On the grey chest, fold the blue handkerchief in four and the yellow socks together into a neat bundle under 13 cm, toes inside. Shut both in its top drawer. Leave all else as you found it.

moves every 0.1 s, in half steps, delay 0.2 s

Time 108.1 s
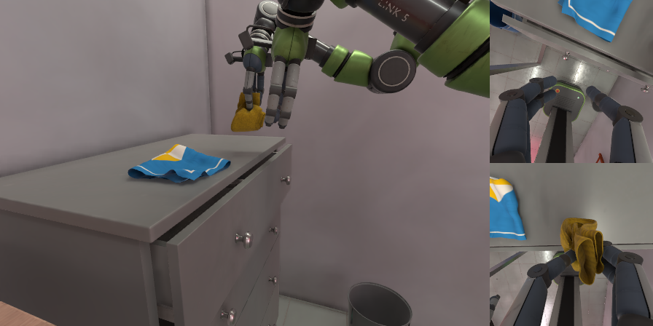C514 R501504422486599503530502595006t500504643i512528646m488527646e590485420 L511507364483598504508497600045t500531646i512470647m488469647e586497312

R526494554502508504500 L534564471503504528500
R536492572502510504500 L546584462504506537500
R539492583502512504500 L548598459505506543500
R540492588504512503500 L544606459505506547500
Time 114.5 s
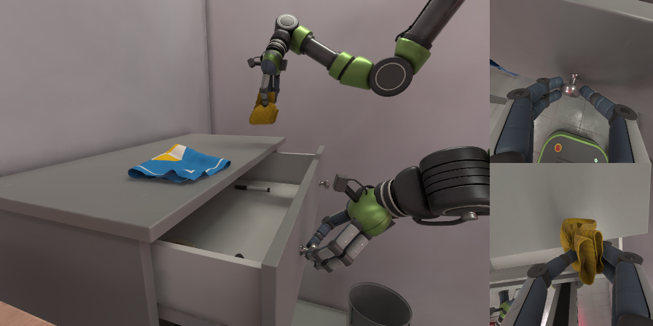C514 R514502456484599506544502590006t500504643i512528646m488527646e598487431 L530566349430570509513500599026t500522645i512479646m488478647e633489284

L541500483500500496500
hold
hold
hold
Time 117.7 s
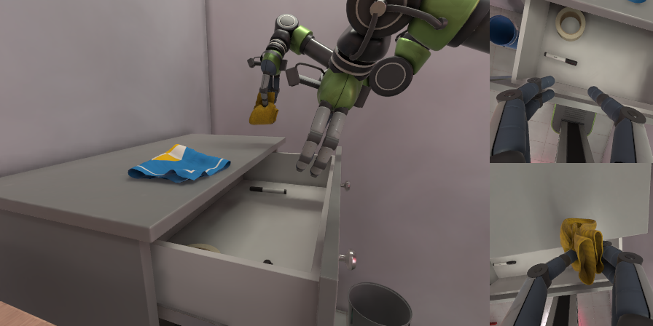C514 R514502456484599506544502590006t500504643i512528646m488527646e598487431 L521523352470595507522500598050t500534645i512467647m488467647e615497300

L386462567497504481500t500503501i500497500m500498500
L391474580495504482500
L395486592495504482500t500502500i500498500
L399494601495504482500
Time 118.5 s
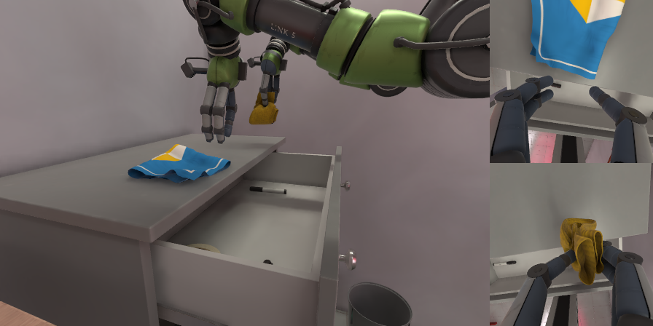C514 R514502456484599506544502590006t500504643i512528646m488527646e598487431 L483516379493600502526500597054t500536645i512465647m488465647e560488324

L453500552499502494500
hold
hold
L500500500
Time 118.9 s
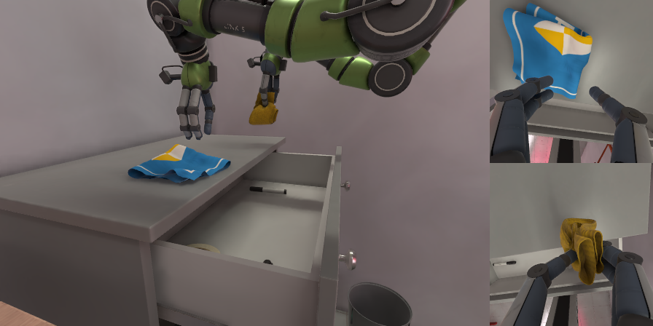C514 R514502456484599506544502590006t500504643i512528646m488527646e598487431 L472516391500600500527500596054t500536645i512465647m488465647e544475334

L502500499
L502500499500500500500
hold
L502502499
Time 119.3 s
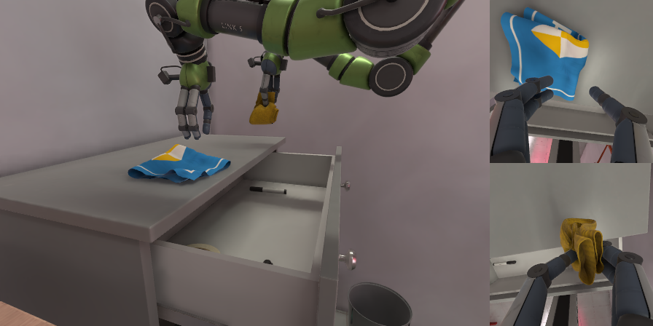C514 R514502456484599506544502590006t500504643i512528646m488527646e598487431 L471516392500600500527500596054t500536645i512465647m488465647e543474335

L499518498500502500500
L497538499500504500500
L495556498500504500500
L493566499500504500500
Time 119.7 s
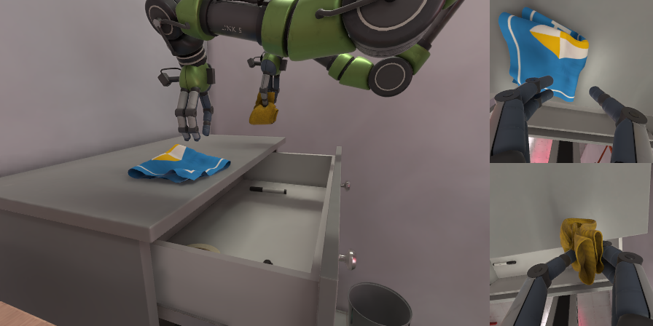C514 R514502456484599506544502590006t500504643i512528646m488527646e598487431 L471518392500600500528500596054t500536645i512465647m488465647e543474335

L496562500
L499552498
L502540499501502502500
L504532498
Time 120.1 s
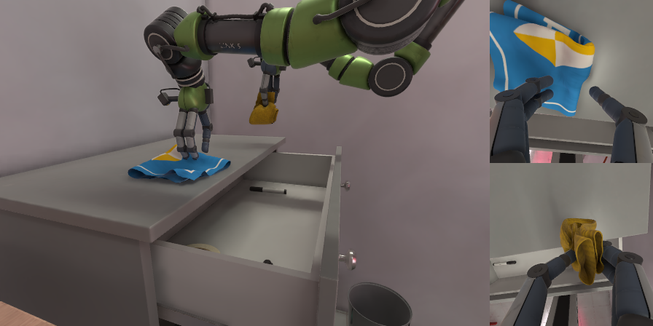C514 R514502456484599506544502590006t500504643i512528646m488527646e598487431 L470528392500600500530500595054t500536645i512465647m488465647e542473335

L504520498
hold
Lm500499500
hold
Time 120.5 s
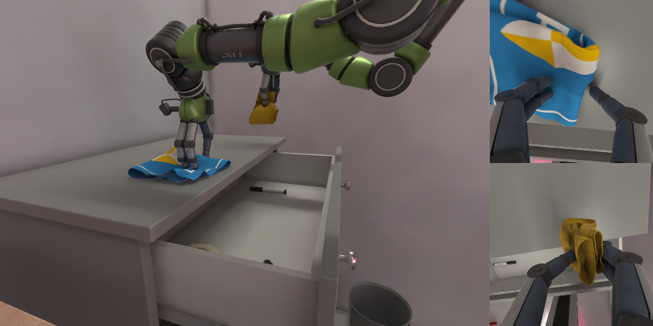C514 R514502456484599506544502590006t500504643i512528646m488527646e598487431 L470533392500600500531500595054t500536645i512465647m488465647e542473335

Li500499500
hold
Lt500495500i500505500m500505500
hold
Lt500495500
Lt500495500i500505500m500504500
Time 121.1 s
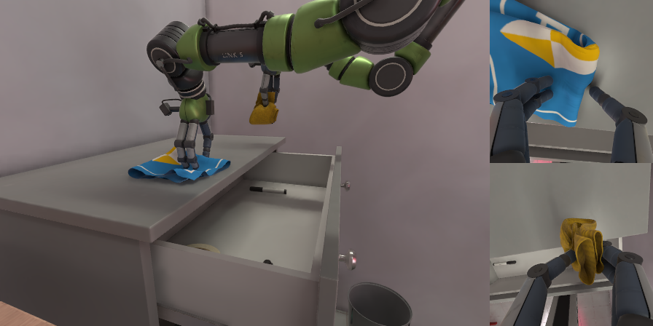C514 R514502456484599506544502590006t500504643i512528646m488527646e598487431 L470533392499600499531501595054t500536645i512465646m488465646e542473335

Lt500495500m500504500
Lt500495500i500504500m500504500
Lt500495500i500504500m500504500
Lt500495500i500504500m500504500
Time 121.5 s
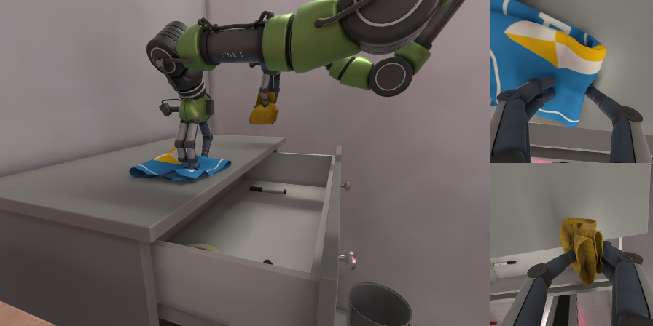C514 R514502456484599506544502590006t500504643i512528646m488527646e598487431 L470533392499600499531501595043t500529645i512469646m488469646e542473335

Lt500495500i500504501m500504501
Lt500495500i500504501
Lt500495500i500504501m500498501
Lt500495500i500505500
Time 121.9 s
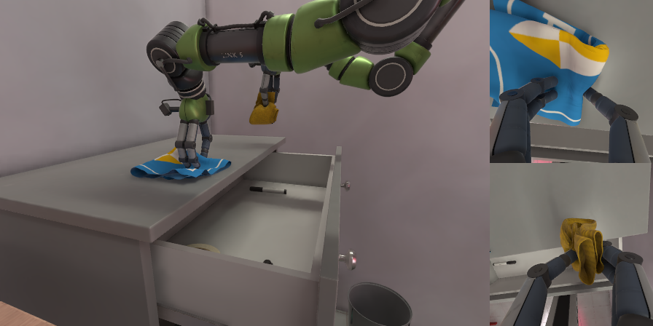C514 R514502456484599506544502590006t500504643i512528646m488527646e598487431 L470533392499600499531501595034t500523645i512472646m488472646e542473335

Lt500495500i500505500
Lt500495500i500505500
Lt500495500i500505500
Lt500495500i500505500
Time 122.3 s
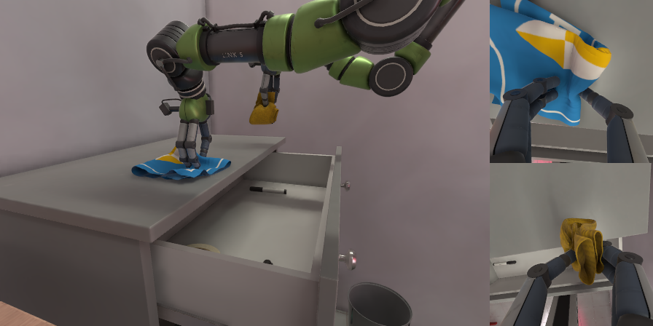C514 R514502456484599506544502590006t500504643i512528646m488527646e598487431 L470533392499600500531501595027t500518645i512475647m488473646e542473335

Lt500495500i500505500
Lt500495500i500505500
Lt500495500i500505500
Lt500495500i500501500
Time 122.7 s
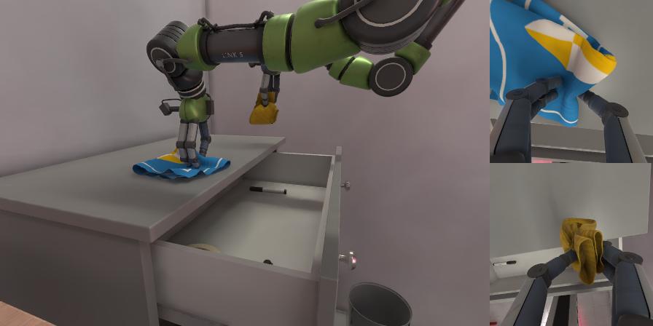C514 R514502456484599506544502590006t500504643i512528646m488527646e598487431 L470533392499600500531501595020t500512645i512478647m488473646e542473335

Lt500495500
Lt500495500
Lt500495500
Lt500498499i500503500m500502500
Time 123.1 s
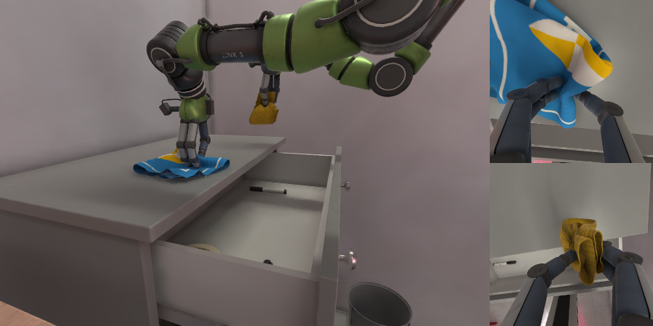C514 R514502456484599506544502590006t500504643i512528646m488527646e598487431 L470533392499600500531501595014t500507646i512479647m488473646e542473335

Lt500495497i500506499m500505499
Lt500493496i500509498m500508499
hold
hold
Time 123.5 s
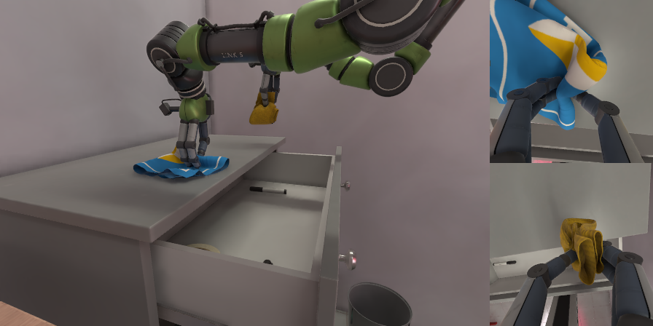C514 R514502456484599506544502590006t500504643i512528646m488527646e598487431 L470533392499600500531501595008t500502645i512480646m488474646e542473335

Lt500496498
Lm500503499
hold
hold
Lm500502500
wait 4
L502492499
L502478499
L502458499i500505499
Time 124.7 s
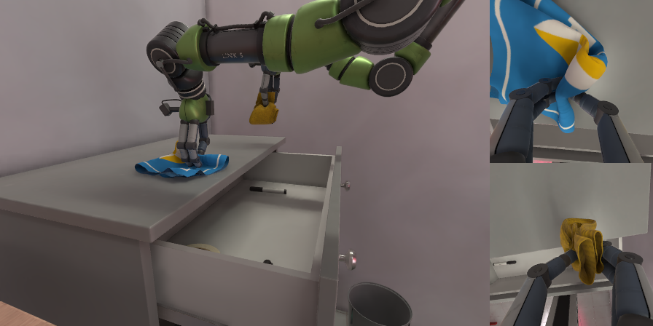C514 R514502456484599506544502590006t500504643i512528646m488527646e598487431 L470533392499600500531500595001t500499643i512483646m488479645e542473335

L505440497m500503500
L512424493502498504500
L520412491504498507500i500505499
L530404489505496513500t500496498
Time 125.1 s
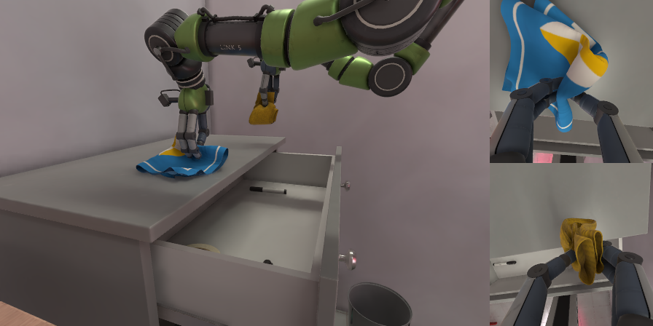C514 R514502456484599506544502590006t500504643i512528646m488527646e598487431 L470527392499600500531500595000t500499643i512484646m488479646e542473335

L535402486507496517500
L535412486507496517500
L529430487507496512500m500503499
L518456491504498507500
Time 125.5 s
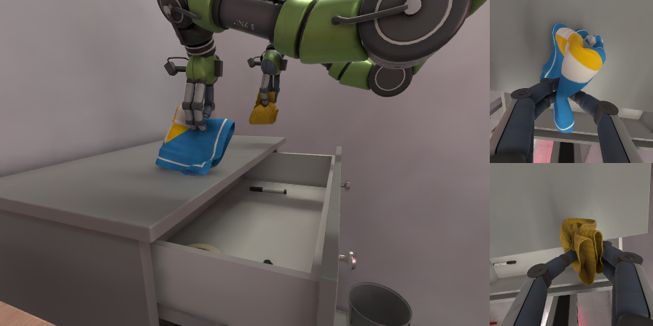C514 R514502456484599506544502590006t500504643i512528646m488527646e598487431 L474511390491600503529499596000t500499643i512484646m488480646e547478333

hold
L504492498
Li500505498
hold
